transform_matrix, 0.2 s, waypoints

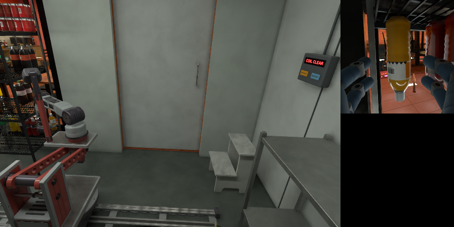R 812 579 426, 92 30 -25, -31 95 0, 80, tips 18 -48 147, 18 48 147, -18 48 147, -18 -48 147. Base. Camera -1012 -782 1398, 92 1 -39, 3 -100 3
matrix: -0.242 -0.311 0.919 0.812 -0.078 0.950 0.301 0.579 -0.967 0.001 -0.254 0.426; gripper: 0.080; thumb: 0.018 -0.048 0.147; index: 0.018 0.048 0.147; middle: -0.018 0.048 0.147; ring: -0.018 -0.048 0.147
base: 0.000 0.000 0.000

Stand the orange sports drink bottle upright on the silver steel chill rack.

matrix: -0.242 -0.312 0.919 0.812 -0.078 0.950 0.302 0.580 -0.967 0.001 -0.254 0.426
